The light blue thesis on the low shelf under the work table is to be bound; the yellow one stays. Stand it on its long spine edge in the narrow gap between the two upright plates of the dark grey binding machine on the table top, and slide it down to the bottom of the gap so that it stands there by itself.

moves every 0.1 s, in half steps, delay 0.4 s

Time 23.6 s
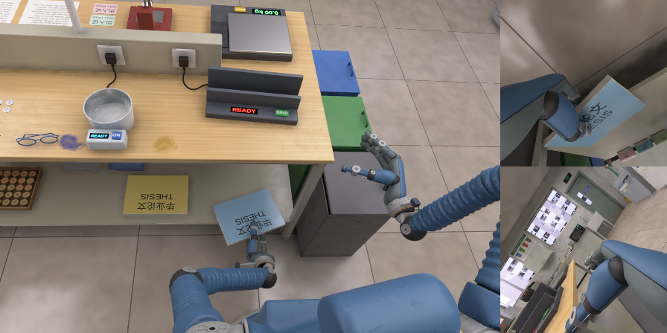C557 R625759437418502558558502581154t526483696i537667699m507668700r478668694e693665364 L545905423495500600500400500023t527450698i537401699m507401699r478404694e479803327

Lt500490497i500504498m500502499r500502499
Lt501481494i500508497m501505498r500503499
Lt502476493i499512496m501507498r500504499
Lr500503499
L500488498
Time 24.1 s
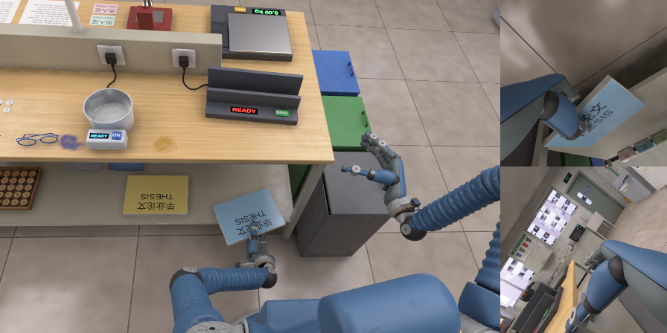C557 R625759437418502558558502581154t526483696i537667699m507668700r478668694e693665364 L545905423495500600500400500018t527447698i537404700m507403699r478404694e479803327

L500472498i500512496m500506497r500504499
L500452498502498500500t502479493m500507497
L500436498
L499426498
L497414493
L491406486504506499500
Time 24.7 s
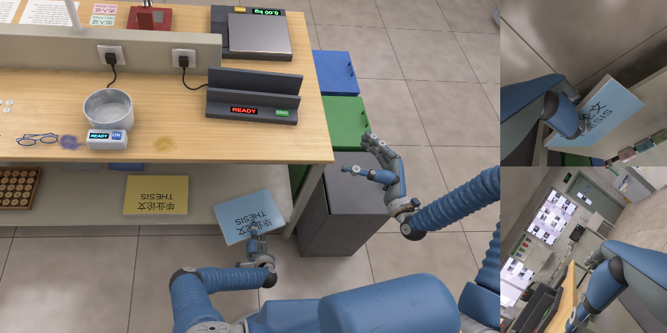C557 R625759437418502558558502581154t526483696i537667699m507668700r478668694e693665364 L545904423496501600500400501014t527444698i537404699m507404700r478404694e479802328

L483402477504514499500e417464505
L472408469502526500500e393452501
L466418463501536502500
L462424460501544504500
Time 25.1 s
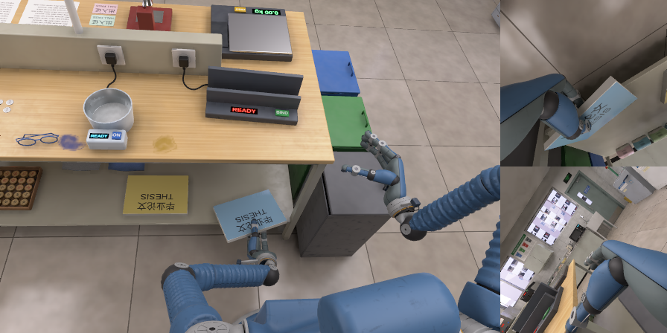C557 R625759437418502558558502582154t526483696i537667699m507668700r478668694e693665364 L545894422495503600500400503015t529444698i537403700m507405699r478407693e472799330

L459428457501548504500
L459428455499548504500t499479493i500516495m500506498r500501500
L460428453499546506500
L461426456499546506500
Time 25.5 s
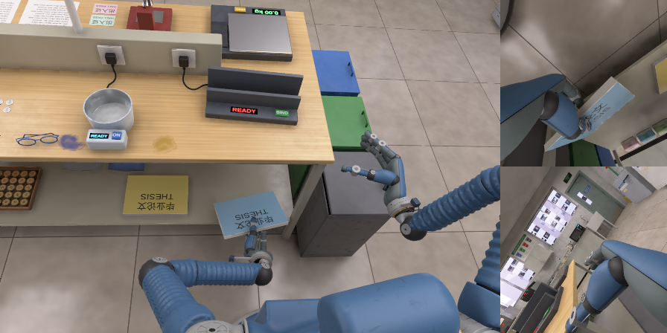C557 R625759437418501558558502582154t526483696i537667699m507668700r478668694e693665363 L543880416508507599500400507015t529444698i537402700m507405699r478408693e454790331

L463426456498546508500
L465426457496548507500
L469424458496548509500
L472426462496544509500t498479493r500502499
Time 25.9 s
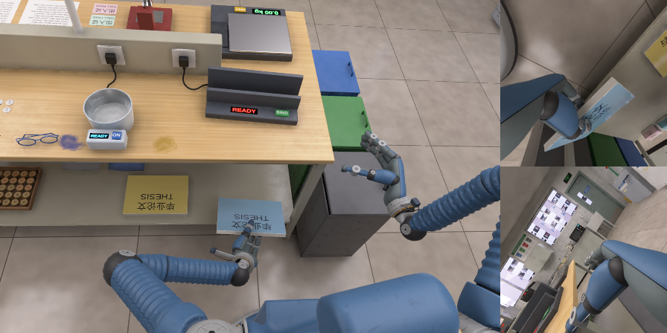C557 R625759437418501558558502582154t526483696i537667699m507668700r478668694e693665363 L538869407536511593504401511015t529445698i537402700m507405699r478408693e432772330

L475430467498540510500
L481440475498534508500
L486452480501526506500
L495464488501518502500
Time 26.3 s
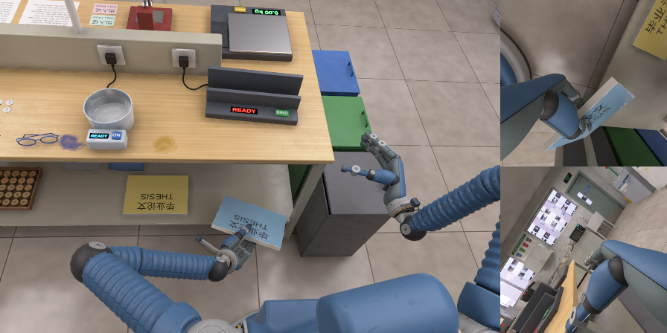C557 R625759437418502558558502582154t526483696i537667699m507668700r478668694e693665363 L533858398560518578512402514015t529445698i537402700m507405699r478408693e417752328

hold
hold
L502492500
hold
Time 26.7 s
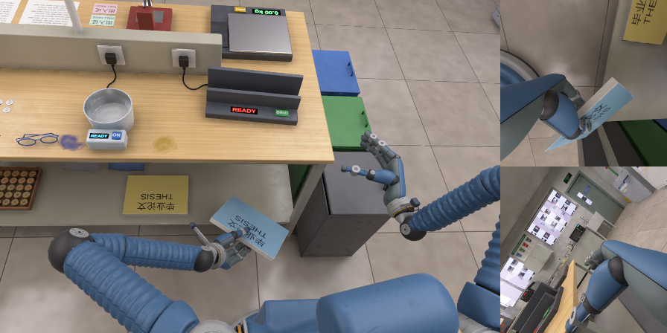C557 R625759437418502558558502582154t526483696i537667699m507668700r478668694e693665363 L529849392574525562520403515015t529445698i537402700m507405699r478409693e411732329

hold
L500492500505498497500t497479493m501505498
R500496498
R500488498e497496505 L500484500e499496496
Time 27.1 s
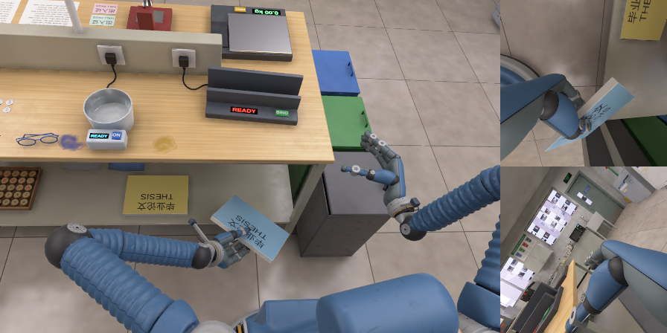C557 R625759437418502558558502582154t526483696i537667699m507668700r478668694e693665363 L529847391576526559522403514015t529445698i537402700m507405699r478409693e411729330

R500474498e497482505 L500470498e500478500
R500454498e497462503 L500450498e500458500
R500440498e498446500 L500436498e498446500
R500430498e499438496 L500428498e498438500
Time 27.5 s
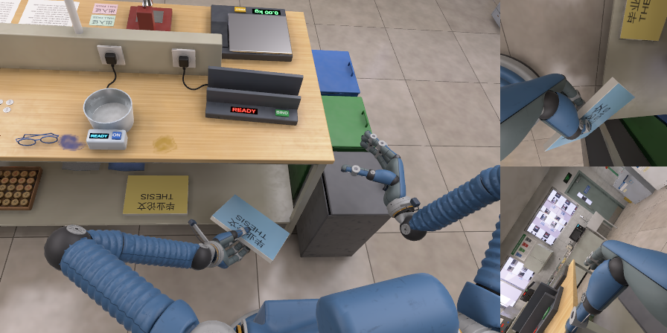C557 R625759437418502558558502582154t526483696i537667699m507668700r478668694e693665363 L529847391576525560521403513015t528445698i537402700m507405699r478409693e410730329

R500434498e498442500 L500432500e498442500
R500436498e498444501 L500436500e499446498
R500440498e495446503 L500438500e499448496
R500442498e497450503 L500438500e497450495
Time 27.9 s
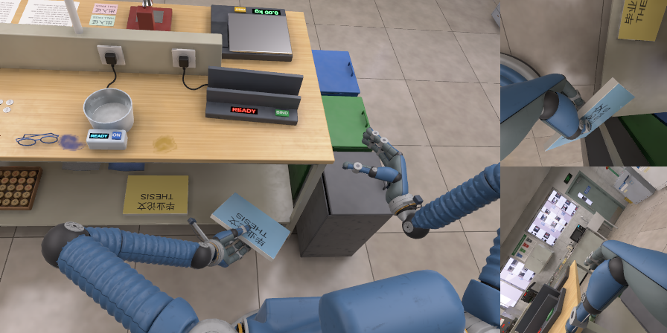C557 R625753437418501558558502581154t526483696i537667699m507668700r478668694e694659363 L529841391576524560521403513016t528445698i537402700m507405699r478408693e410724330

R500444498e497452505 L500440500t496479492e499452496
R500454498e495462511 L500450498e501460496
R500468498e495476511 L500466498e501476496
Re496492509 Le501492496
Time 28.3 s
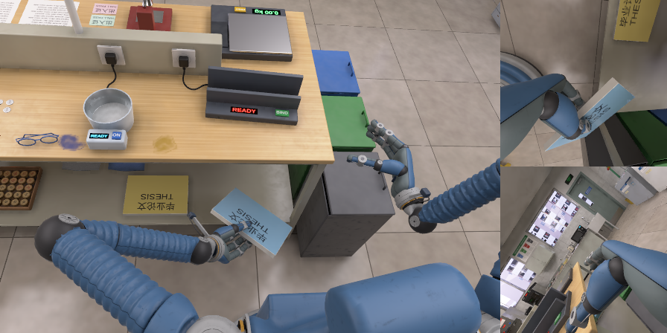C557 R624742437419502558558502581154t526483696i537667699m507668700r478668694e694648363 L529831391576525560521403513016t528445698i537402700m507405699r478408693e410713330

Le499504496
Le499504498
L500490498504502499500e499506496
Le500504498
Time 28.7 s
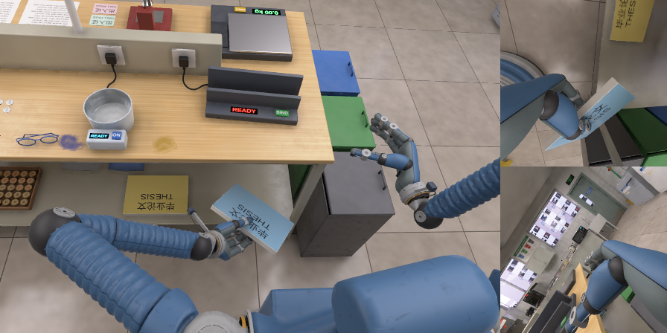C557 R624734437418502558558502582154t526483696i537667699m507668700r478668694e693640363 L529822392576525560521403513016t528445698i537403700m507405699r478408693e410705330

Le499506496
Le501508496
Le501508496
L497484495500506500500e500484502
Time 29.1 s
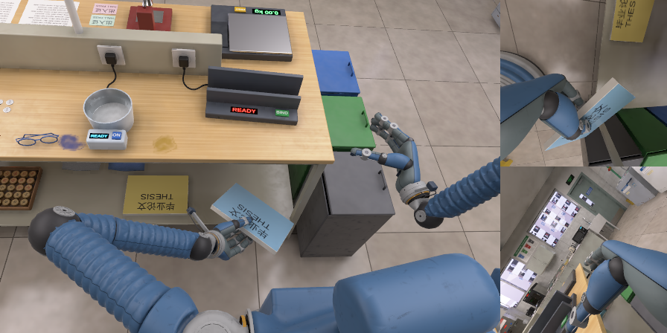C557 R624734437418502558558502582154t526483696i537667699m507668700r478668694e693640363 L529822391576525560521403513016t528445698i537403700m507405699r478408693e410704330

L493468486497514503500e501442515
L490452481497524505500e505408524
L491444479496528507500e513390532
Re495504503 L491444479498530508500e522388536
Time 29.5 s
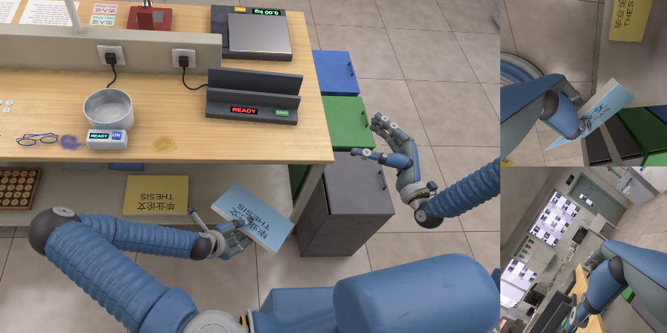C557 R624734437418502558558502581154t526483696i537667699m507668700r478668694e693640363 L529822391576525560522403512016t528445698i537403700m507405699r478408693e410704330

L492442480498530510500e535376541
L491438479498530510500t495479493r501502499e553370545
L492434480497530512500e565360546
L493430478497532514500e587348549
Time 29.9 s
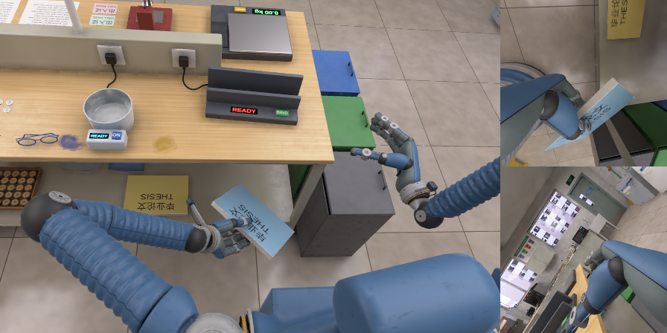C557 R624734437418502558558502581154t526483696i537667699m507668700r478668694e693640364 L528816388582530548527405513016t528445698i537403700m507405699r478408693e411691333

L493424478499534514500e610338549
L492416480498538516500e632328542
L493408478498542518500e653322530
L490396475497546522500e675312515
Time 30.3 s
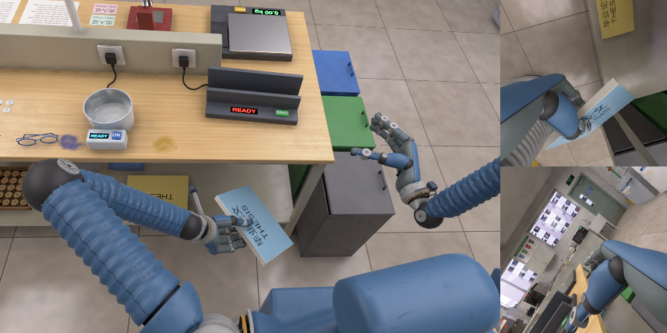C557 R624734437418502558558502582154t526483696i537667699m507668700r478668694e693640364 L526807383587536532535407510016t527445698i537403699m507404699r478408693e418669340

L490380475498550524500e702302497
L494352482502556525500e728288474
L498340491506558526500e738296452
L499346496506554526500e721330433
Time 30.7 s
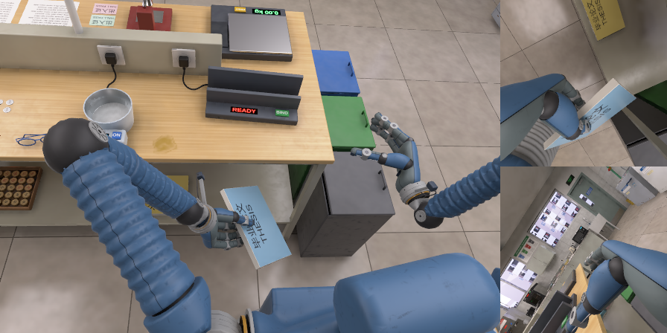C557 R624734437418502558558502581154t526483696i537667699m507668700r478668694e693640364 L526797379588544516544410505016t527445698i537403699m507404699r478408693e435644346

L502360500507550524500e685372423
L502372509508546520500e643410419
L504372519510546519500e613430416
L503368531510546517500e592442417
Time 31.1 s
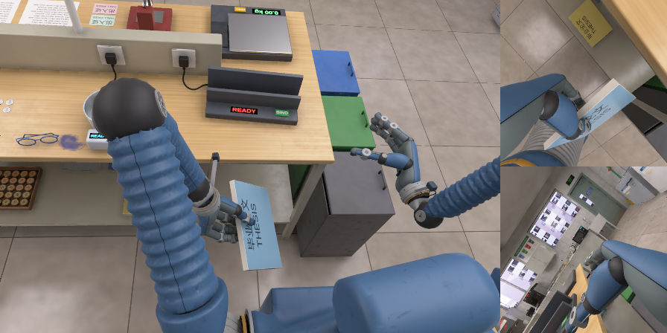C557 R624734437418502558558502581154t526483696i537667699m507668700r478668694e693640364 L524778374582556492556417491016t527445698i537403699m507404699r478408693e464614344

R499496498 L506366545513544515500e574456423
L509366556513544515500e558470436
L512370571513544513500e544480453
L514374581515544514500e536490471
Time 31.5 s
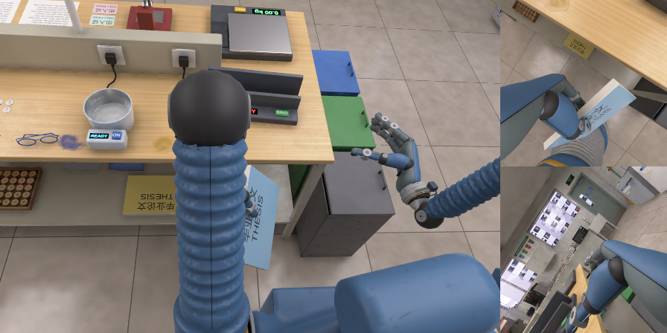C557 R625734437418501558558502582154t526483696i537667699m507668700r478668694e693640364 L524757375568569473563427472016t527445698i537403699m507404699r478408693e495593329

L513382592515542514500e529500490
L515390600517542516500e528506505
L516398605516540518500e526514519
L517406609518540519500e528518527
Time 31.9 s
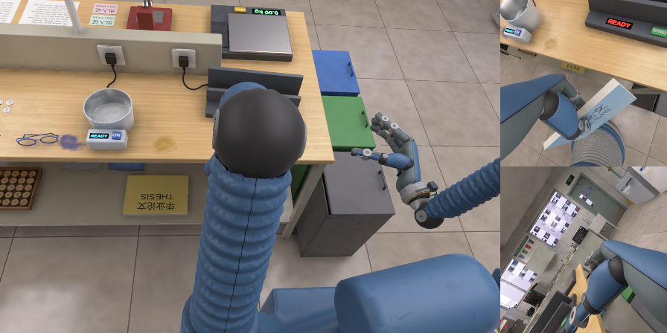C557 R625734437418501558558502581154t526483696i537667699m507668700r478668694e693640364 L525736384550578463561437451016t527445698i537403699m507404699r478408693e510585314

L519412611518538519500t497479493i499515495m500505499r500502499e529524536
L521418612520538519500e512524544
L520424614522536522500e503526550
L518426615524536522500e504528552
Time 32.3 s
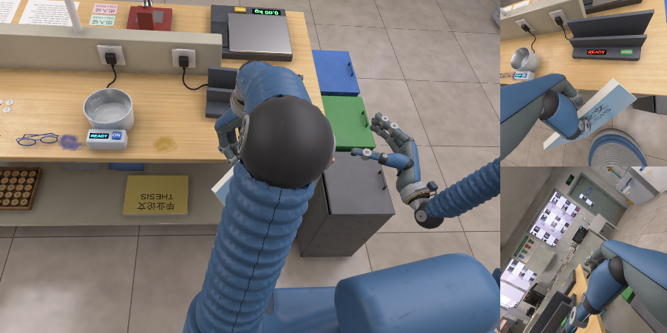C557 R625734437419502558558502581154t526483696i537667699m507668700r478668694e693640364 L526719401530586459553449432016t527445698i537403699m507404699r478408693e518585311

L517432617524536522500e499530557
L517434619524536520500e498532561
L519438620524536520500e499536564
L514442621526536521500e510538562
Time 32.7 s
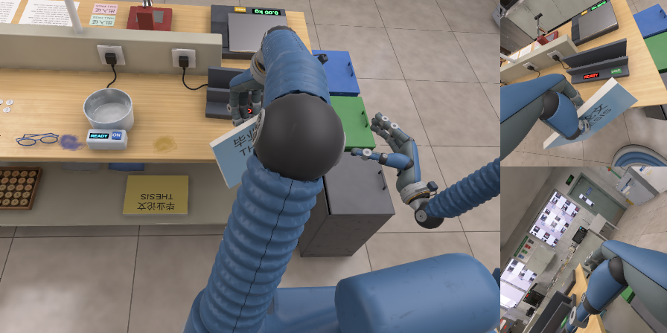C557 R625734437419502558558502581154t526483696i537667699m507668700r478668694e693640364 L528707421508593463542464417015t526445698i537403699m507404700r478407693e523588315

L514444621526538521500
L513448618528538519500t499480493m500506497
L509452611527534517500
L506460598523530514500
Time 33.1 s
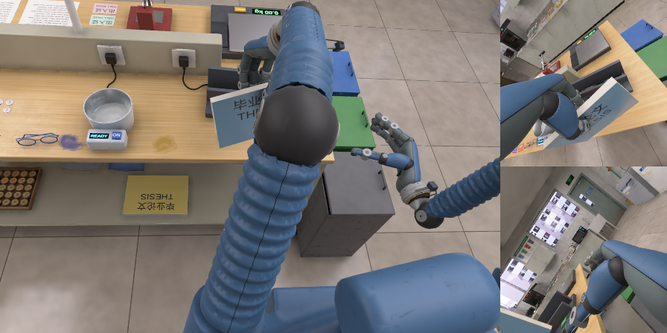C557 R625734437419502558558502581154t526483696i537667699m507668700r478668694e693639363 L530697442488596474527478406015t526445698i537403699m507404700r478407693e524592323

L502468577520524511500
L501476556515520508500
L499482529
hold
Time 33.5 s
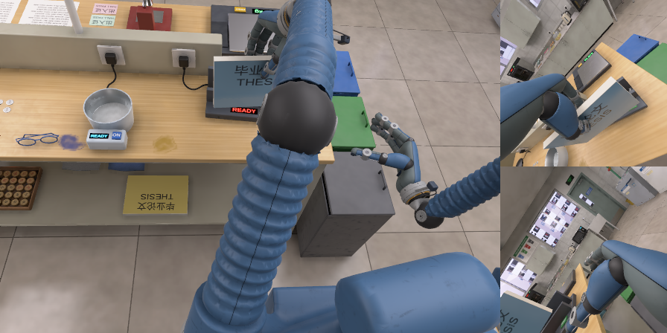C557 R625734437419502558558502581154t526483696i537667699m507668700r478668694e693639363 L531689464472596491508493401015t526445697i537404699m507404700r478407693e526598331

L498490500
L499492498504500499500
L499492498
L499492498502500500500
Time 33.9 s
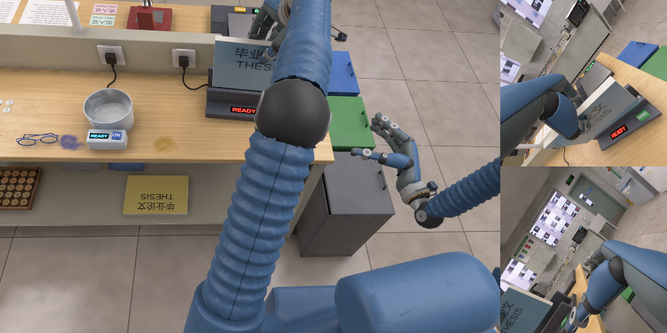C557 R625734437419502558558502581154t526483696i537667699m507668700r478668694e693639363 L532686474467594500497499400015t526445697i537404699m507404700r478407693e525601335

hold
hold
L497496512498500501500
L498502536492502500500
